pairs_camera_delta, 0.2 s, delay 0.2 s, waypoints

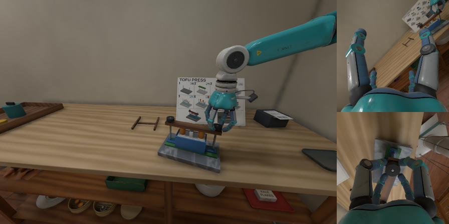R 177 48 404, 1 91 41, -79 26 -55, 39, tips 0 -27 123, 26 0 123, 0 26 123, -26 0 123. L -411 -14 -39, 38 -31 87, 93 11 -36, 126, tips 0 73 123, 73 0 123, 0 -73 123, -73 0 123. Base. Head -31 24. Camera 361, 0 -91 -41

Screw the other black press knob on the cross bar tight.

R: position x=+0 y=+0 z=+0 rotation rx=+0.0 ry=-49.2 rz=-22.6 grip=+2 thumb thumb_x=+0 thumb_y=+0 thumb_z=+0 index index_x=+2 index_y=+0 index_z=+0 middle middle_x=+0 middle_y=+1 middle_z=+0 ring ring_x=-1 ring_y=+0 ring_z=+0 | L: position x=+0 y=+0 z=+0 rotation rx=+0.1 ry=+0.0 rz=-0.1 | base forward=+1 left=+0 turn_left=+0.0 | head pan=-0.6 tilt=+0.0
